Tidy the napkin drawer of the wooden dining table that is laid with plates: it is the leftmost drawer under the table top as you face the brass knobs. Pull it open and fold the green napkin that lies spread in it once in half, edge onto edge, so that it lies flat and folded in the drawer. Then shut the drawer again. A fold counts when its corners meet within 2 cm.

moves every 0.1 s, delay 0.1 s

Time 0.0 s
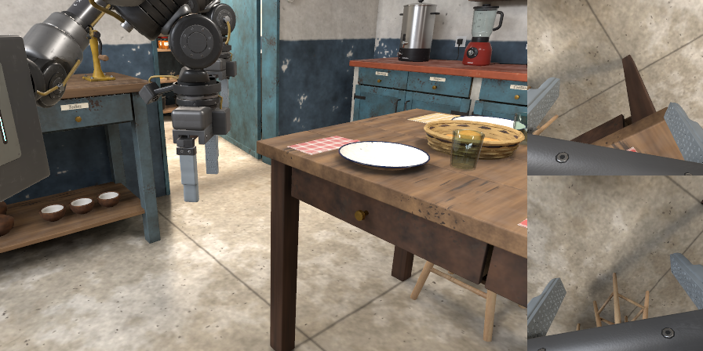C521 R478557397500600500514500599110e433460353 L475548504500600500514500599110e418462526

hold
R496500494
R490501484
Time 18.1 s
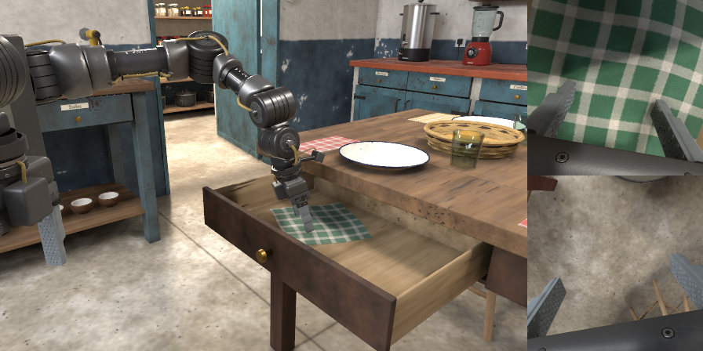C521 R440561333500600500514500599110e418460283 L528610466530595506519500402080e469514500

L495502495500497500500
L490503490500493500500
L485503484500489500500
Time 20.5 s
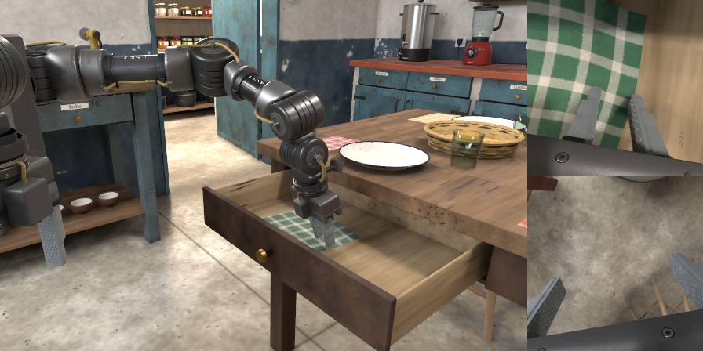C521 R440561333500600500514500599110e418460284 L537608441526595514547500412029e478518469

Le500499499
hold
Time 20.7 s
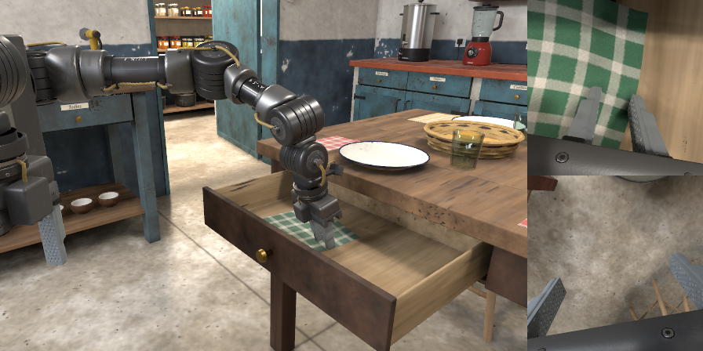C521 R440561333500600500514500599110e418460284 L537610441527595514547500412029e478519469

hold
hold
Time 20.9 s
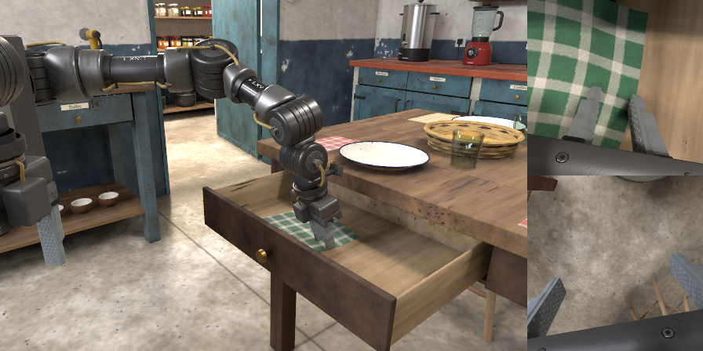C521 R440561333500600500514500599110e418460283 L537610441527595514547500412029e478518468

L499504500500500501495
hold
hold
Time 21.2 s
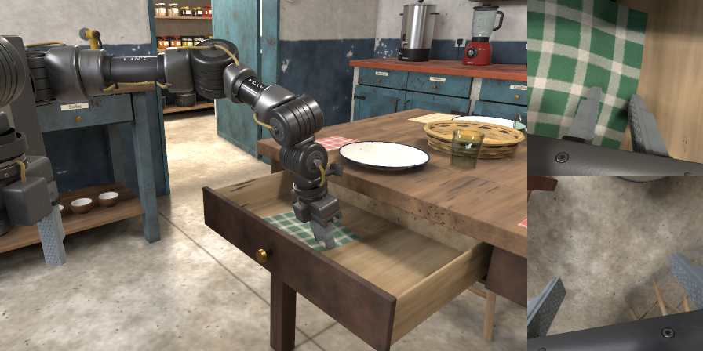C521 R440561333500600500514500599110e418460283 L537610441527595514547500412029e478518468

L500504501500500500495
hold
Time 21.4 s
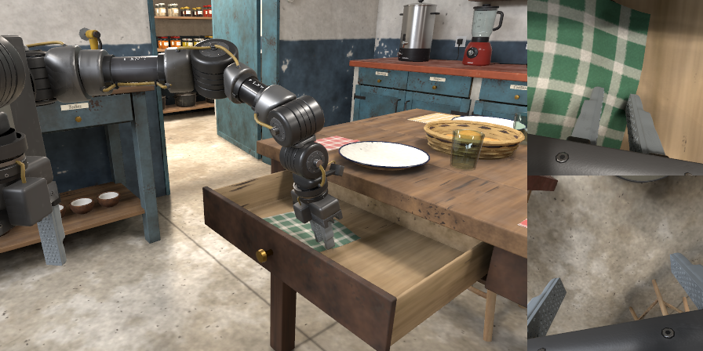C521 R440561333500600500514500599110e418460283 L537610441527595514547500412025e478518468

L499504501500500500495
hold
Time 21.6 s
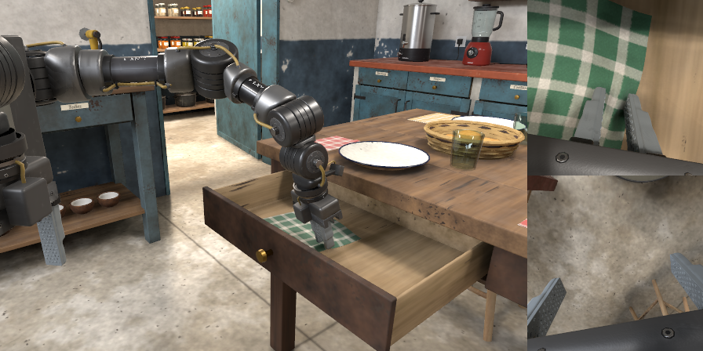C521 R440561333500600500514500599110e418460283 L537610440527595514547500412022e478518468

L499504501500500501495
hold
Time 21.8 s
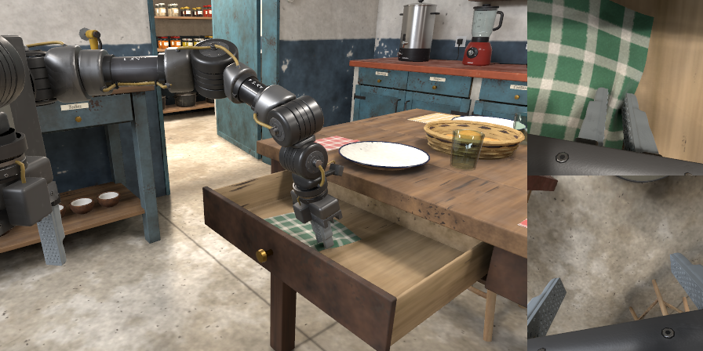C521 R440561333500600500514500599110e418460283 L537610441527595514547500412017e478518468

L500504501500500501497
hold
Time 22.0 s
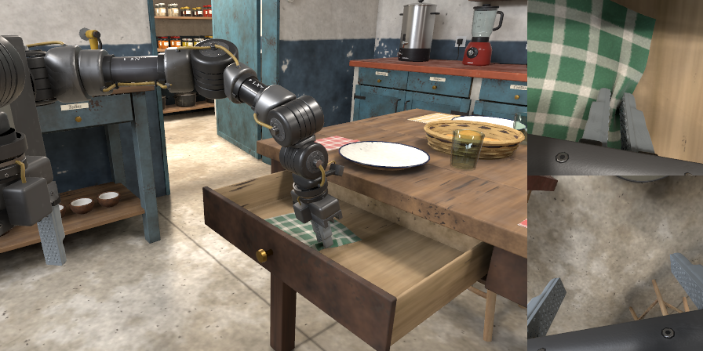C521 R440561333500600500514500599110e418460283 L537610441527595514547500412012e478518468

L499504501500500500497
hold
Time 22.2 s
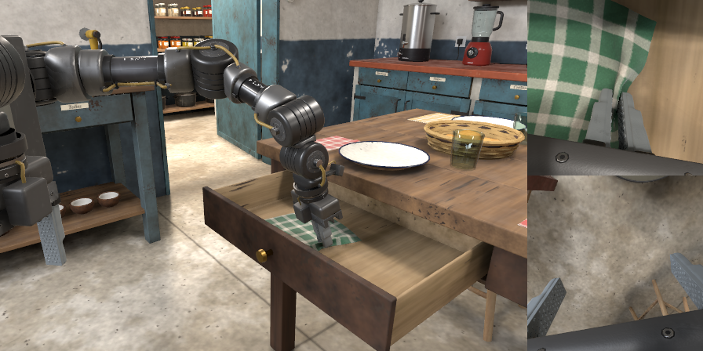C521 R440561333500600500514500599110e418460283 L537610440527595514547500412009e478518468

hold
hold
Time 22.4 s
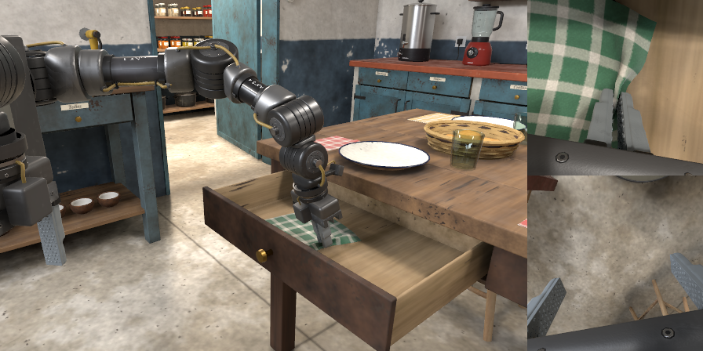C521 R440561333500600500514500599110e418460283 L537610441527595514547500412007e478518469

hold
L498494504
L496483507
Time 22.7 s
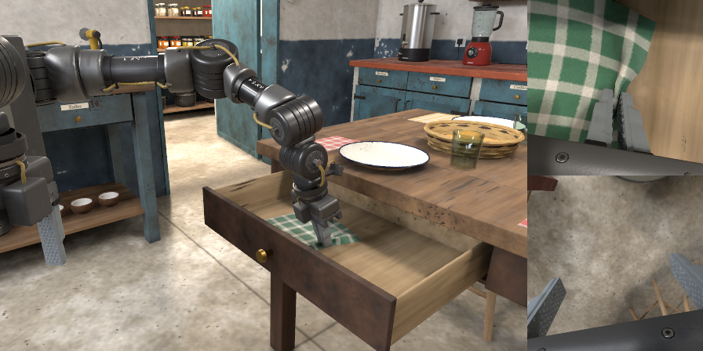C521 R440561333500600500514500599110e418460283 L537610441527595514547500412007e478518469

L495473511
L493470513
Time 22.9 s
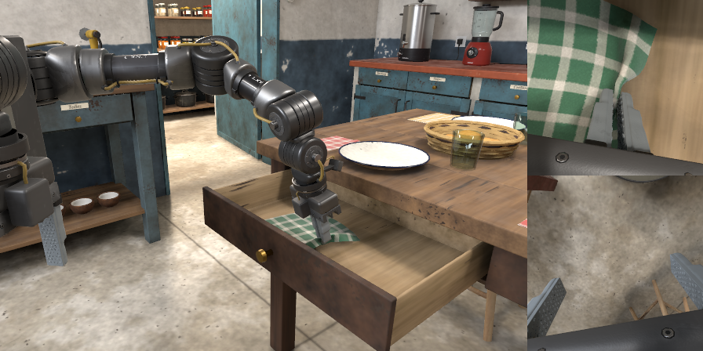C521 R440562333500600500514500599110e418460283 L536607442527595514547500412007e477516470

L490473519
L487478524
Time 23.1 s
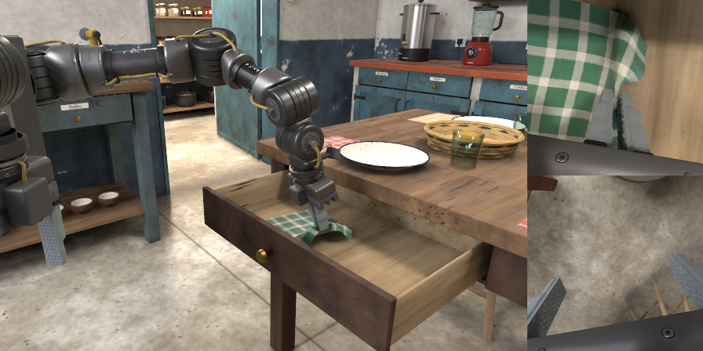C521 R440561333500600500514500599110e418460283 L535600445527595514547500412007e477512474

L484485530
L483491531
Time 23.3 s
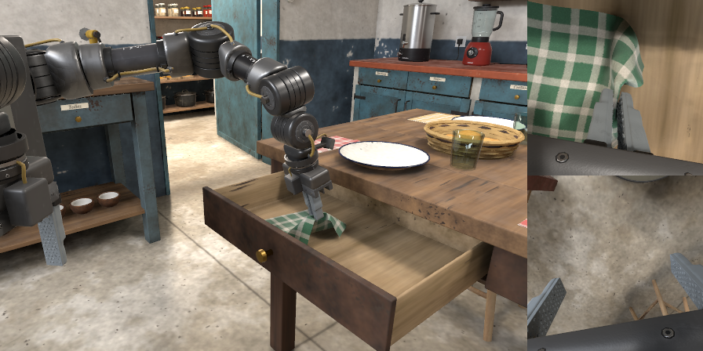C521 R440562333500600500514500599110e418460283 L532596450527595514547500412007e475509480

L482500532
L483507531
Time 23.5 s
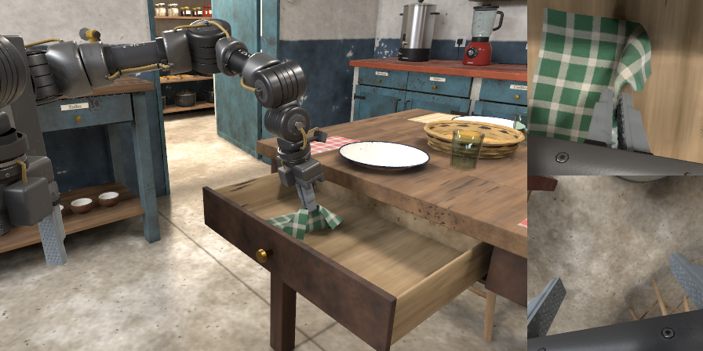C521 R440561333500600500514500599110e418460283 L528595456527595514547500412007e473507487

L485514529
L487518525
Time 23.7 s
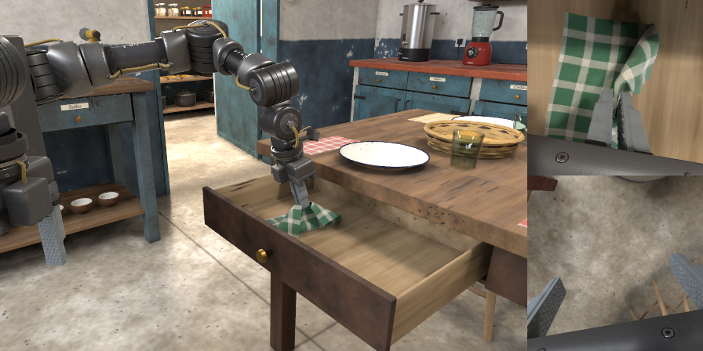C521 R440561333500600500514500599110e418460283 L525596462527595514547500412007e471508494

L489520520e494507516
L491521515e496508511
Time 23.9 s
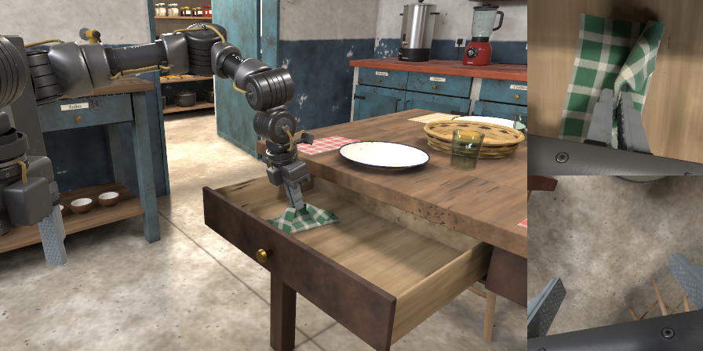C521 R440561333500600500514500599110e418460283 L523600467527595514547500412007e469509499

L493520511
L495519508
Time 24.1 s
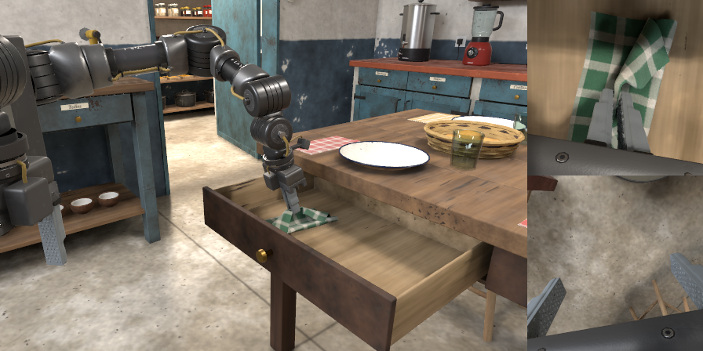C521 R440561333500600500514500599110e418460283 L522603469527595514547500412007e468511501

L498512505
L499505502
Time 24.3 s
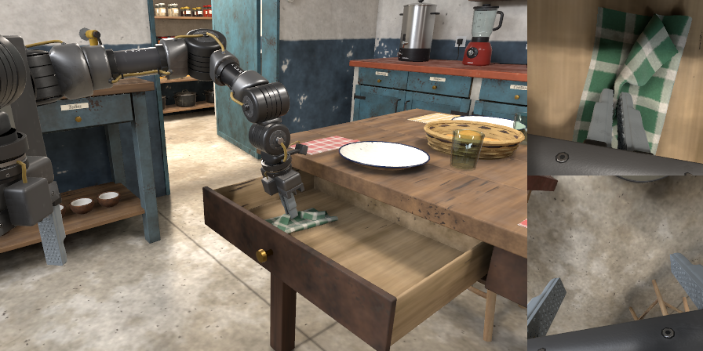C521 R440561333500600500514500599110e418460283 L521607471527595514547500412007e468513502

hold
hold
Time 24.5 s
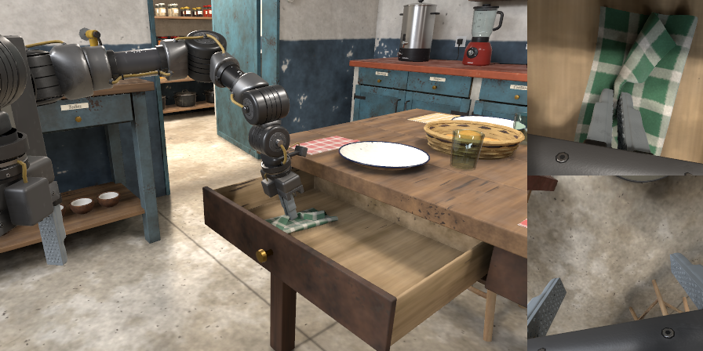C521 R440561333500600500514500599110e418460283 L520608471527595514547500412007e468514503

hold
L500500500500500500511
hold
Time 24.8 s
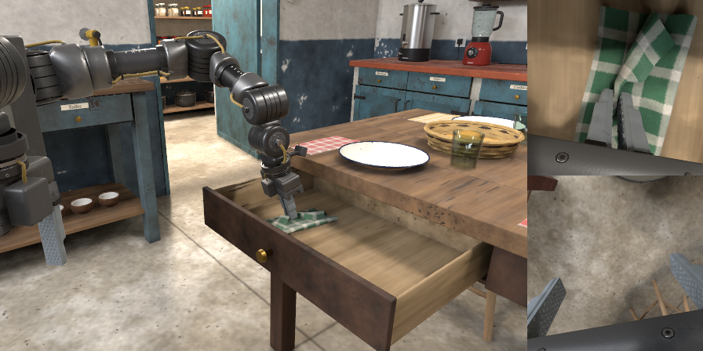C521 R440561333500600500514500599110e418460283 L520608471527595514547500412007e468514503

hold
hold
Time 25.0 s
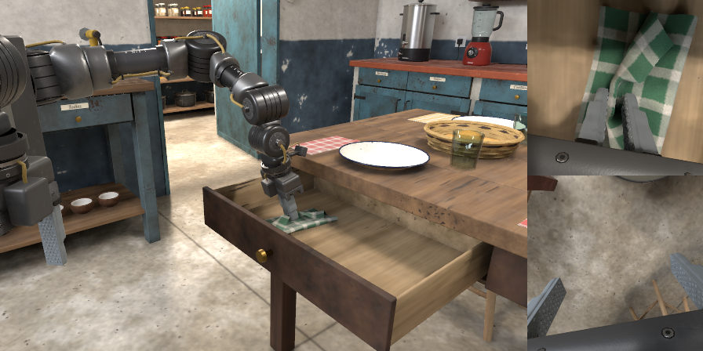C521 R440561333500600500514500599110e418460283 L520608471527595514547500412017e468514503

L500498500
L500488500
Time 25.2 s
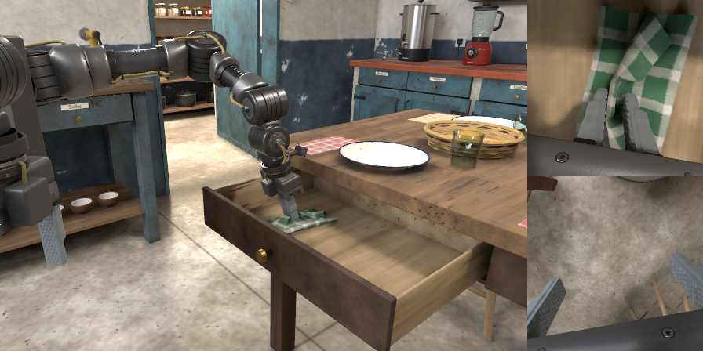C521 R440561333500600500514500599110e418460283 L520608471527595514547500412018e468514503

L501478499500498500500
L501476497498490500500
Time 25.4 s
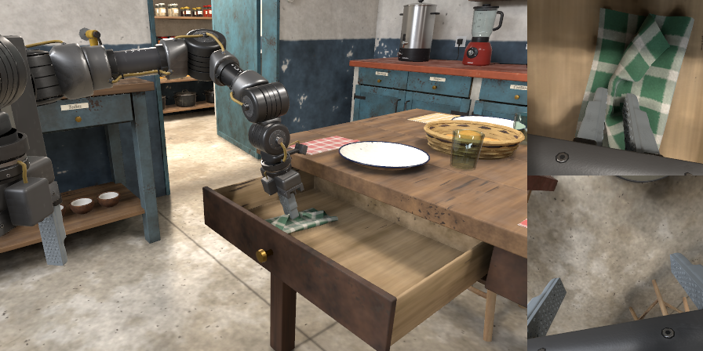C521 R440562333500600500514500599110e418460283 L521606471527595514547500412018e468513503

L502480495496481500500
L503489493495474502500
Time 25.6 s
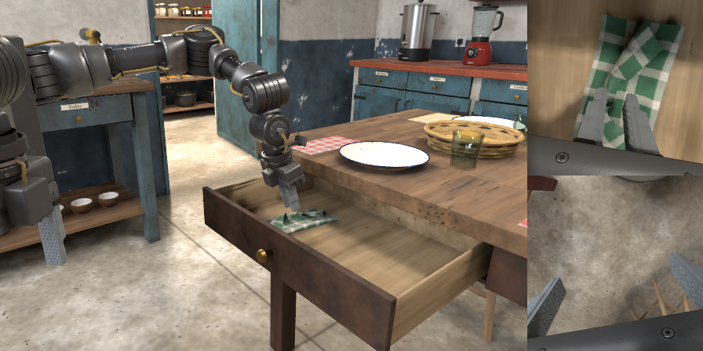C521 R440561333500600500514500599110e418460283 L521601470526596515554499416018e467510503

L504495491494470502500
L503499490493468502500e508499482
